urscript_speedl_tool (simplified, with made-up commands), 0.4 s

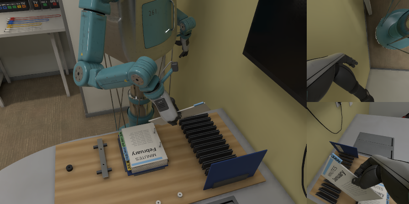R 93 561 588, 40 70 58, 23 54 -81, 0, tips 15 39 124, 21 53 126, 4 54 125. L 151 704 1314, -53 59 61, -65 -74 15, 96, tips 15 12 123, 21 -106 124, 4 -106 125. Base. Camera 1592, 1 66 75, 100 -2 0

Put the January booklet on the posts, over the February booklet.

right: speedl(in_tool([-0.186, 0.051, -0.015, 0.52, 0.74, 0.63]), a=5)
right: rq_move(255)
right: set_thumb([0.000, 0.000, 0.000])
right: set_index([0.000, 0.000, 0.000])
right: set_middle([0.000, 0.000, 0.000])
left: speedl(in_tool([0.000, 0.000, 0.000, 0.00, 0.00, 0.00]), a=5)
left: rq_move(0)
left: set_thumb([0.000, 0.000, 0.000])
left: set_index([0.000, 0.000, 0.000])
left: set_middle([0.000, 0.000, 0.000])
set_base([0.000, 0.000, 0.000])
